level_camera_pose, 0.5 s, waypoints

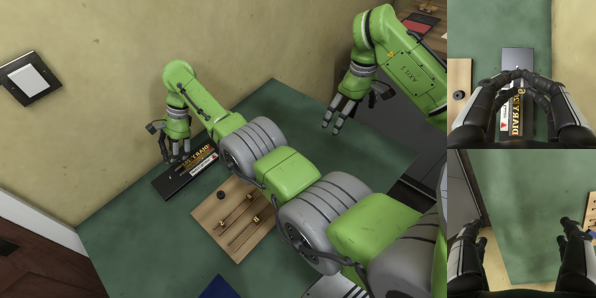R 271 578 524, 1 100 -1, -82 0 -58, 126, tips 18 -74 147, 18 74 147, -18 74 147, -18 -74 147. L -255 614 456, -34 89 -31, -66 1 75, 0, tips 18 5 145, 18 -5 145, -18 -13 146, -18 14 146. Base. Camera 703, -12 79 60, 99 16 0
R568645381501600499418500442126t500500500i500500500m500500500r500500500 L436654364466589469434501575000t500500500i500500500m500500500r500500500 B500500500

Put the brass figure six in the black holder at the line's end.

R569643378500600500418500442126 L437652361466589470434500575001t500489494i500517491m500520490r500480490 B498501500
